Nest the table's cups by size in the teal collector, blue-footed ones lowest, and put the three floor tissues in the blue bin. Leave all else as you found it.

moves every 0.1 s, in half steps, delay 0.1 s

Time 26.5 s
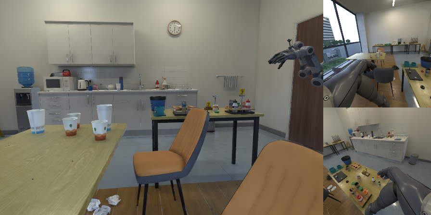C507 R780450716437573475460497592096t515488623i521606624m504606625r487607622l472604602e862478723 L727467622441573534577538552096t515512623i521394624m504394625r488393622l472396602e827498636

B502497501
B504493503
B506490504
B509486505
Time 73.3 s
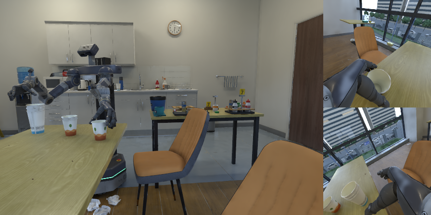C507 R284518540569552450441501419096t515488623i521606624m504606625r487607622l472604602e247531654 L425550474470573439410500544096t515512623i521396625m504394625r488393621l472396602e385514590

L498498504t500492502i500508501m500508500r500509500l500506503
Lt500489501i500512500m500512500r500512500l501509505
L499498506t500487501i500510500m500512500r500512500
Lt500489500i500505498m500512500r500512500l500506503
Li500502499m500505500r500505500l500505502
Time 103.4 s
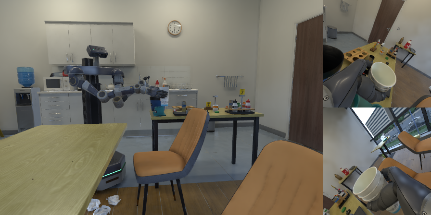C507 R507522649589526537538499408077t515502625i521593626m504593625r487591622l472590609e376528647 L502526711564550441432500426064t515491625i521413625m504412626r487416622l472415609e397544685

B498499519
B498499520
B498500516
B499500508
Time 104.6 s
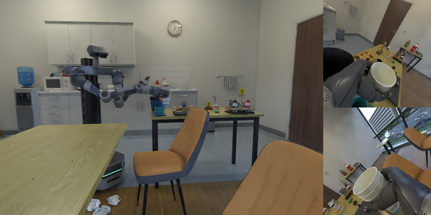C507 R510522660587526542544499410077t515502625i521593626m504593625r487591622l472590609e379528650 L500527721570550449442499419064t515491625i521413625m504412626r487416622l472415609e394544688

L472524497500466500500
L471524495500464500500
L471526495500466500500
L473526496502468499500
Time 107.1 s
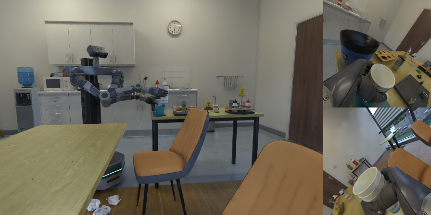C507 R506521676581526552554500416076t515501625i521593626m504593625r488591621l472590609e378531652 L491552721585550483480500402079t515499625i521405626m504405626r487407622l472409609e366542688

Rt500510500i500494500 L454460509500500503500i500495500l500492496
Rt500511500m500498500 L446460513502500509500e466472489
Ri500493500m500497500l500499501 L441476517504502517500e469466487
Rt500508500i500494500m500498500 L443494518505504525500
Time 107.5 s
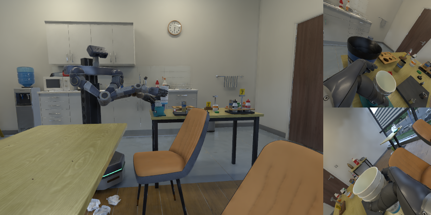C507 R506521676581526553554500416076t515502624i521593625m504593625r488591621l472590609e378531652 L481544724583554483480500402094t515508624i521399626m504398626r487398622l472399604e358536686

Rt500506501i500496501m500499500 L448512519507506531500
Rt500505501i500497501r500499500 L454518522510506531500
Rt500504501 L451500529513508526500
Rt500506500 L449478536514510517500
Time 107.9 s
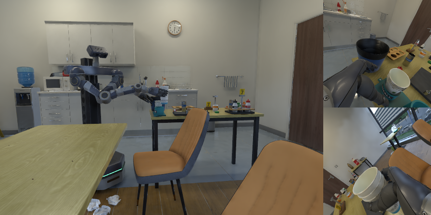C507 R506521676581526553554500416077t515501624i521593625m504593625r488591621l472589609e378531652 L468547729566573484474502403094t515508624i521399626m504398626r487398622l472399604e355532685

Rt500511500i500494500r500498500 L460466530511510504500
Rt501513500i500493500m500498500 L476468522507506497500
Rm500497500 L489480512
Rt500503500i500497500m500499500r500499500 L495492504502500499500
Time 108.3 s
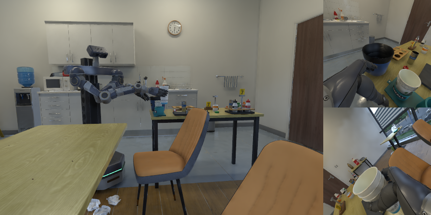C507 R506521676581526553554500416075t515502624i521592625m504593625r488591621l472589609e378531652 L462541734565575485470507405094t515508624i521399626m504398626r487398622l472399604e352531686

Rt500502500
Ri500498501m501500500
R495496504t500502501
R484498521
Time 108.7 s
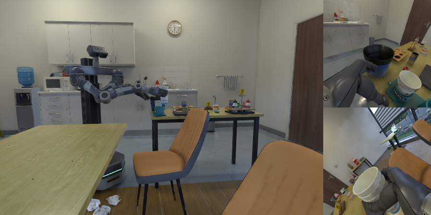C507 R506521676581526553554500416077t515500624i521593625m504593625r488591621l472589609e378531652 L462541734565575485470507405094t515508624i521399626m504398626r487398622l472399604e352531686

R467502539i500498500m500499500
R454504555t500508501i500496500m499498500e482530509
R451504563t500512500i500495500m499497500e482530512
R460512553i500494500e483526514
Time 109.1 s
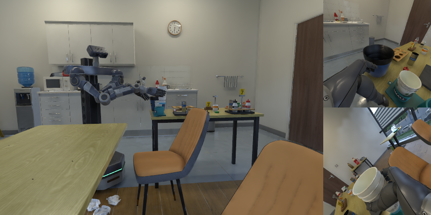C507 R498522687581526552554500416076t515501625i521592625m504592625r488591621l472589609e374537654 L462541734565575485470507405094t515508624i521399626m504398626r487398622l472399604e352531686

R474522534r500498500e486522511
R486530514t500509501e488518504
R494534505t500506501i500496501m500498500r500499500
R497538500t500505501m500499500
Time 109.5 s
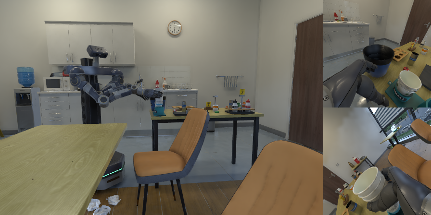C507 R494527691581526552554500416076t515501624i521592625m504592625r487590621l472589609e371541656 L462541734565575485470507405094t515508624i521399626m504398626r487398622l472399604e352532686

R498542501t500504501i500497501e492508496
R498552501t500508500i500495500m501498500e490510498
R499560498t501511500i500494500r500498500e490510498
R497558500e492510499
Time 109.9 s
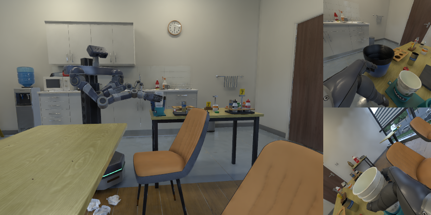C507 R494538691581526553554500416076t515501624i521592625m504592625r487591621l472589609e369544655 L462541734565575485470507405094t515508624i521399626m504398626r487398622l472399604e352531686

R497544500e494508502
R497524500t500507501i500496501
Rt500505501m500499500
R497498500t500504501i500497501r500499500
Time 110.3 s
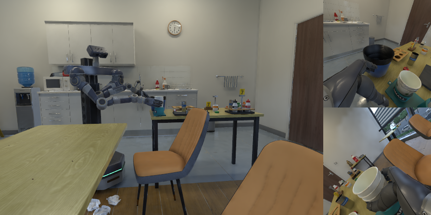C507 R494546691581526553554500416076t515501624i521593625m505592625r487590621l472589609e368545656 L462541734565575485470507405094t515508624i521399626m504398626r487398622l472399604e352531686

Rt500506500i500496500
hold
Rt500502500i500499500
R498496501t500499500i500501500m500501500r500501500l500501500
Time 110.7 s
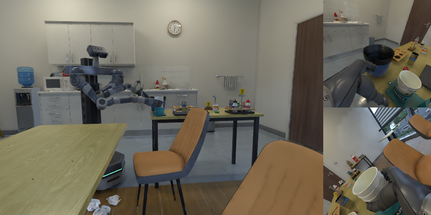C507 R494546691581526553554500416077t515500624i521592625m505592625r487590621l472589609e368545656 L462541734565575485470507405094t515508624i521399626m504398626r487398622l472399604e352531686

Rt500498500i500503500m500503500r500502500l500502499
Rt500497500i500504500m500504500r500504500l500504499
Rt500496500i500505500m500505500r500505500l500505498
R496496498t500489499i500510499m500511500r500511500l499515493
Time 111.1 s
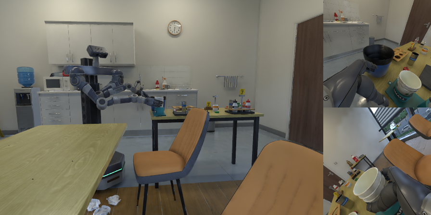C507 R494546691581526553554500416085t515497624i521597625m505596625r487594621l473590609e368545656 L462541734565575485470507405094t515508624i521399626m504398626r487398622l472399604e352531686

R481486489t500491499m500510500
R465478479 L499500498500502500500
R454474468498500501500r500505500 L497502487500508503500
R446478462497500503500r500504500l499505497 L494502474501516507500
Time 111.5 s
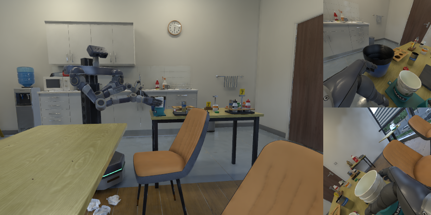C507 R489543688581526552554500416096t515488623i521605624m504606625r487603621l473600605e363548651 L462541734564575484468507405094t515508624i521399626m504398626r487398622l472399604e352532686

R444494453495498507500 L493506457504524512500
R446514446493498511500e455522457 L493508444506530513500
R452538441489496514500e455518457 L492510439505534516500
R458560442485494520500e455516464 L491510438505534516500
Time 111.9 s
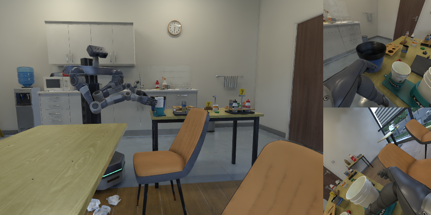C507 R476546675578536552555500417096t515488623i521605624m504606625r487607621l472601604e354554643 L460543721551582474447506415094t515508624i521399626m504398626r487398622l472399604e350530687

R462570441484496521500e459512469 L492510439507534515500
R465572441484496521500 L494510438507534515500
R466574442484494521500 L492512439507534512500
R466574442484494521500 L491514441507536512500
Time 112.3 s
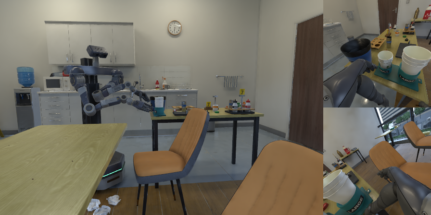C507 R468562662569554549559499419096t515488623i521605624m504606625r487607621l472601604e345556637 L458546707534588468427503432094t515508624i521399626m504398626r487398622l472399604e350529686

R462574443484494521500 L488514443509536511500
R459572446482492519500e466504476 L488512443508536509500
R456572448482490519500e464502475 L486514444506536508500
R453570448484490521500e465502479 L486516447506536508500
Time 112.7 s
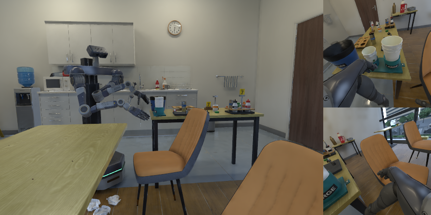C507 R459579649557569545564498423096t515488623i521605624m504606625r487607621l472601604e337558632 L455550694518592466411500455094t515508624i521399626m504398626r487398622l472399604e350529686

R450570451485488520500e464502481 L484516449508536507500
R447570453484486518500e462500482 L484518451507536505500
R442568454482486519500e463500483 L482518453504538505500
R439564457482484519500e463498483 L479520455504538505500
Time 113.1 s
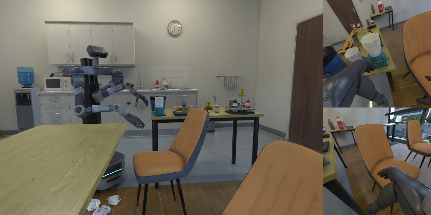C507 R447595638542582540571498430096t515488623i521605624m504606625r487607621l472601604e328558629 L451554683504595468402498482094t515508624i521399626m504398626r487398622l472399604e350531687

R436564462484484518500e462498485 L479520458503536503500
R434564463484482518500 L479520461501538502500
R430562464484480518500 L477520465501538502500
R428560465484480518500 L475522466500536503500
